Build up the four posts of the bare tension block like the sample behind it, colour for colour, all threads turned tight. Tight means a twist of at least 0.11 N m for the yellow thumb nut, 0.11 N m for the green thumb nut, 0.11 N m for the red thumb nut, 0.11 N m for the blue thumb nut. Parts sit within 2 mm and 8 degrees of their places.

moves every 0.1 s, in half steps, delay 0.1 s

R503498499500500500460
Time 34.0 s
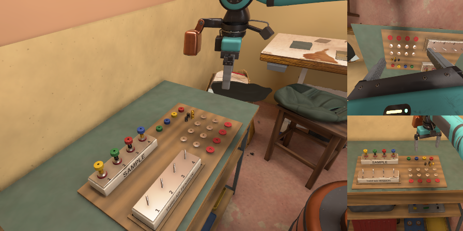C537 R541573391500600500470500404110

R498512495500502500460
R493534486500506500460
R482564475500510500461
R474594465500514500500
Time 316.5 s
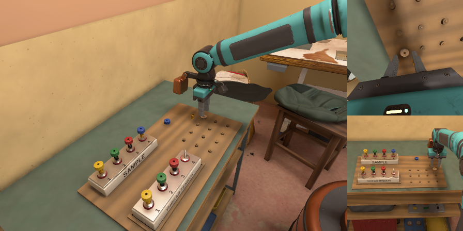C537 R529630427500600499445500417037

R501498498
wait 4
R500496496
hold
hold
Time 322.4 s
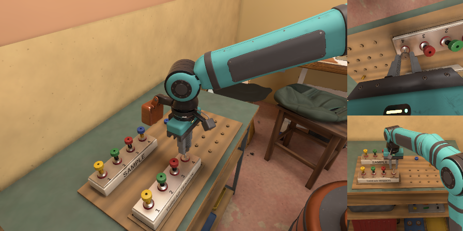C537 R507616361500600500445500417025

R503514499
R503512499
R502514501
R502514501
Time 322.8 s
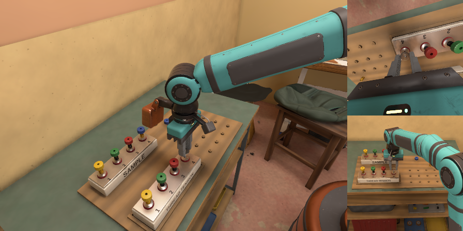C537 R507619361500600500445500417025

R502514501
R500514500
R501512498
R503512499
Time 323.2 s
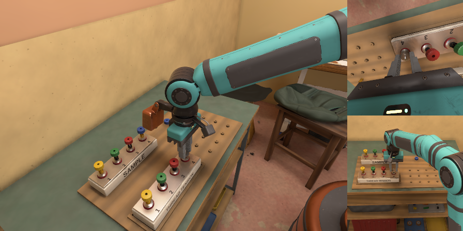C537 R507621361500600500445500417025

R503512499
R502514501
hold
hold
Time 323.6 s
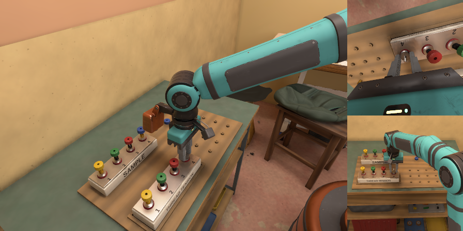C537 R507624361500600500445500417025

R502500501
hold
hold
R503498499500500500512
hold
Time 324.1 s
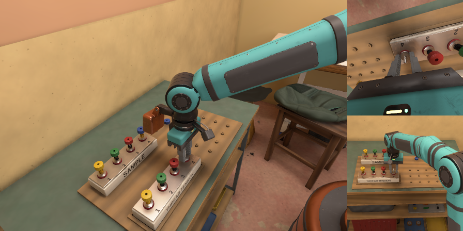C537 R507625361500600500445500417025

hold
hold
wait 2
R502472501
R501446503
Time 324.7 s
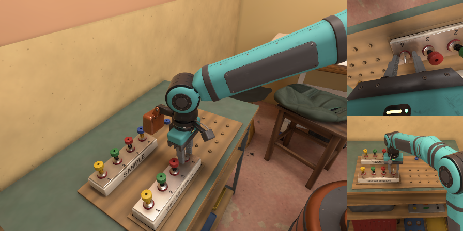C537 R507625361500600500445500417037

R503422512
R507420529500500500488
R512444564
R518474599
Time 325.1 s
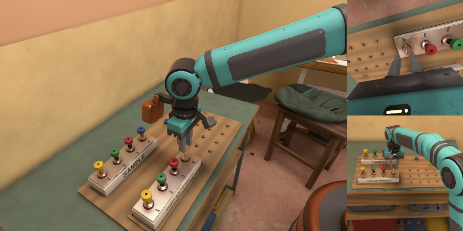C537 R507616362500600500445500417024

R523502628
R524520641
R524528646
R526534646
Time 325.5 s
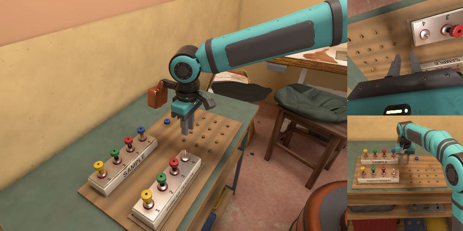C537 R510614382500600499445500417025

R526534646
R527534645
R525536644
R525536639
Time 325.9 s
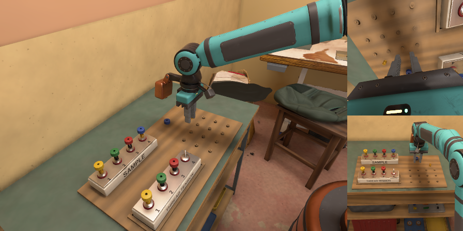C537 R513619402500600499445499417025

R523536623
R519538602
R514538569
R509536541
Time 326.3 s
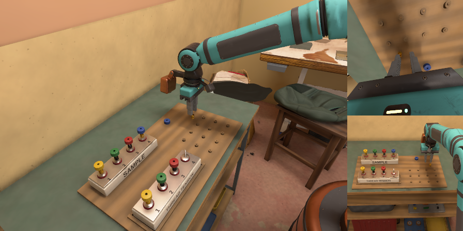C537 R517626424500600499445499417025

R504526517
R502512505502500501500
hold
hold
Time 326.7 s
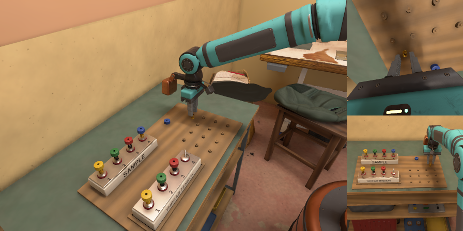C537 R517631428500600500445500417025

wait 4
R500496496
hold
hold
hold
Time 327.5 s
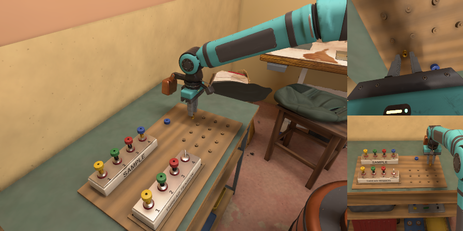C537 R517631428500600500445500417025

hold
R501510498
R501524498
R501532498
R503530499
R503518499
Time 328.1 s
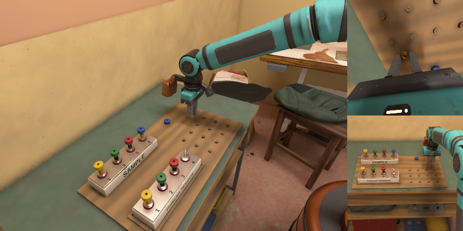C537 R517633428500600500445500417025

hold
hold
R501498498500500500484
hold
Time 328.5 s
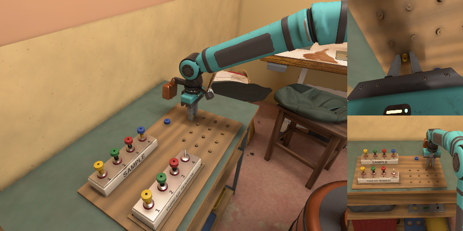C537 R517636428500600500445500417025

hold
hold
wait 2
R501474494
R499452487
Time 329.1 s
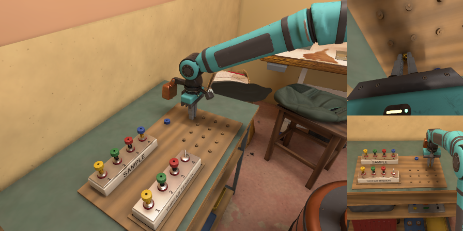C537 R517636428500600500445500417012

R495432461
R492428433
R486436402
R481444383
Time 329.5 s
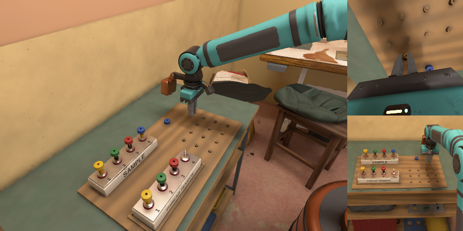C537 R516627422500600500445500417012

R479454371
R479456367
R480460365
R482458366
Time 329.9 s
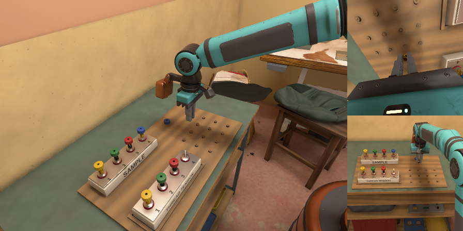C537 R513620402500600500445500417012

R482458366
R481460368
R480464369
R480472374
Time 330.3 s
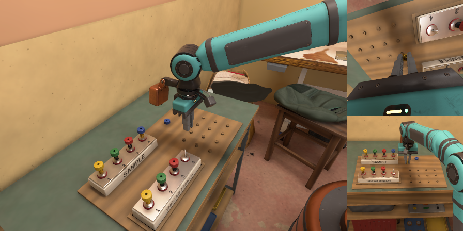C537 R510614384500600500445500417012

R483484388
R487498405
R491512435
R496520459
